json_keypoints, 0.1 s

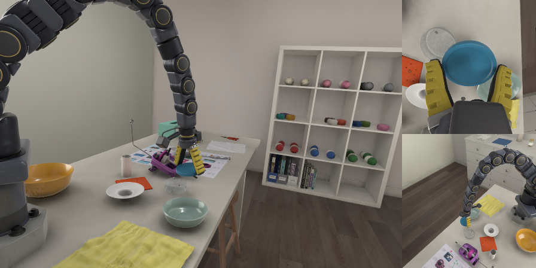R 432 8 839, 13 3 -99, 23 -97 1, 64. Camera 89 -551 1081, 55 81 -22, 84 -55 7
{"arm": {"points": [415.5, 5.2, 958.3, 422.0, 49.2, 839.2, 441.1, -32.6, 839.7]}}

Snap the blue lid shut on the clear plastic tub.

{"arm": {"points": [406.6, 6.1, 959.2, 414.0, 46.3, 840.3, 432.3, -26.8, 840.6]}}
